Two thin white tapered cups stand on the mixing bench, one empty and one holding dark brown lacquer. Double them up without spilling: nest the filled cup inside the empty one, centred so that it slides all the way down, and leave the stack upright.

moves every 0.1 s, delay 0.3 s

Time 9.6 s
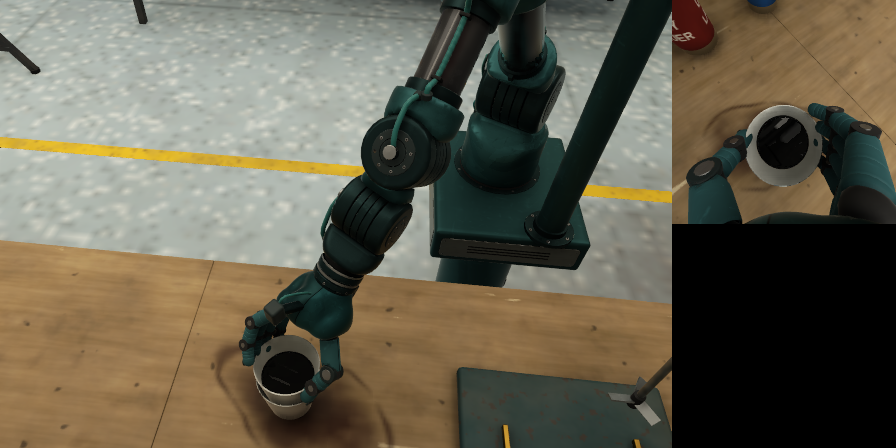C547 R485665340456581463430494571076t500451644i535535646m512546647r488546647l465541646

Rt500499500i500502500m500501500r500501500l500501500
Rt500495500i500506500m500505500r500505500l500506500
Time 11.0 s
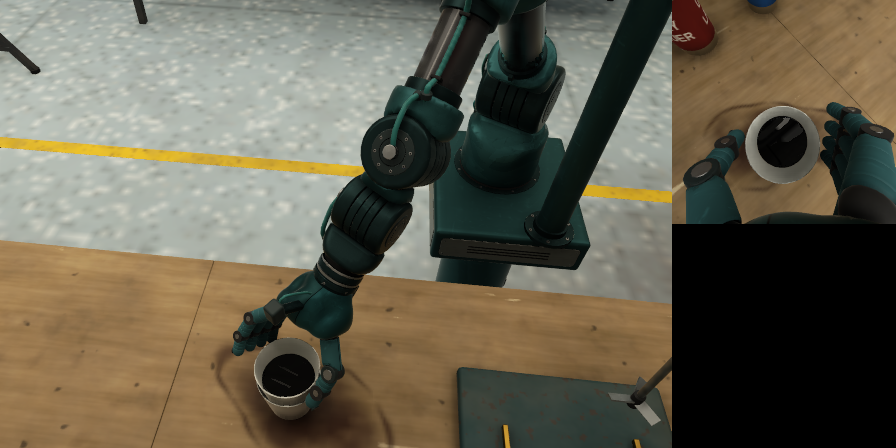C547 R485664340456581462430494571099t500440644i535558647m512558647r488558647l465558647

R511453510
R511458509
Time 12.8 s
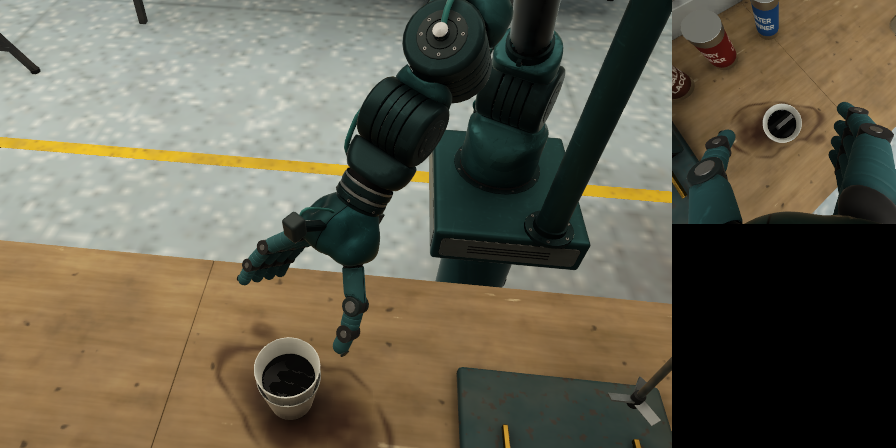C547 R491636345456581462430494571120t500429644i535568647m512568647r488568647l465569646

hold
hold
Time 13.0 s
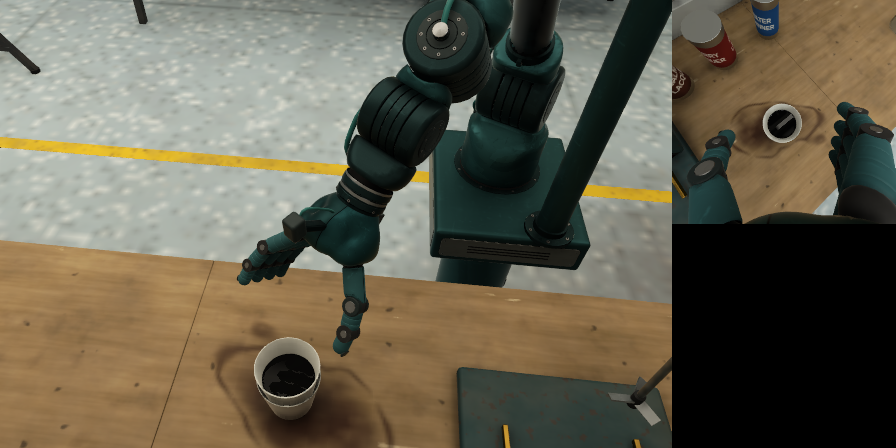C547 R491636345456581462430494571120t500429644i535568647m512568647r488568647l465569646

hold
hold
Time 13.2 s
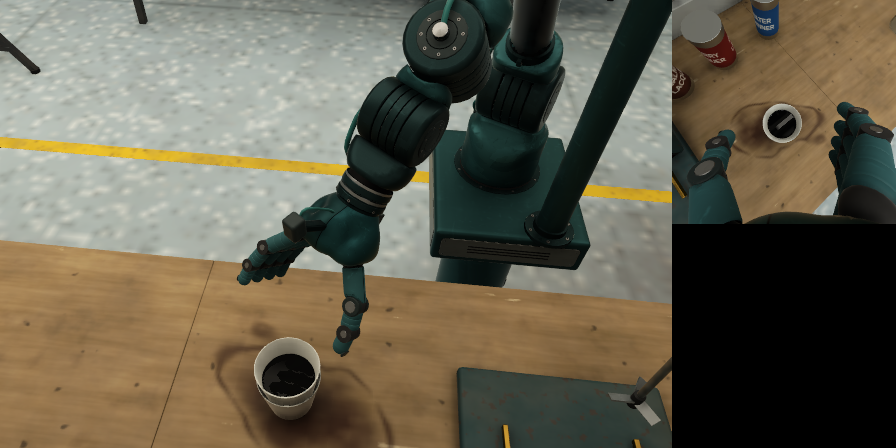C547 R491636345456581462430494571120t500429644i535568647m512568647r488568647l465569646

done
